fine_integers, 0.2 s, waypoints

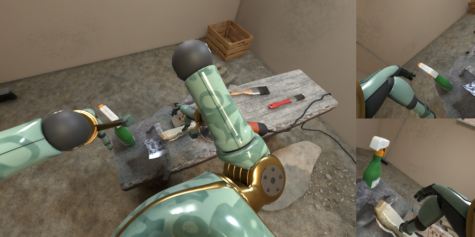R 346 -231 135, 20 28 -94, 98 -14 17, 64, tips 13 1 104, 18 78 105, 3 78 105. L 376 6 285, 0 0 -100, -100 0 0, 81, tips 13 10 103, 18 -89 104, 3 -90 105. Camera 109 -44 650, 41 -32 -85, -61 -79 0
34595,-23136,13549,-22537,-20063,-5326,6394,1259,104,10425,1760,7754,10535,345,7762,10517,37554,640,28467,22213,-22214,-21,8060,1269,1031,10332,1783,-8901,10427,347,-8950,10525

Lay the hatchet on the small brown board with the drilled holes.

34148,-20902,11356,-22514,-19855,-5838,6426,1271,81,10422,1756,7796,10503,350,7779,10518,37543,617,28467,22212,-22216,-6,8060,1269,1031,10332,1783,-8901,10427,347,-8950,10525
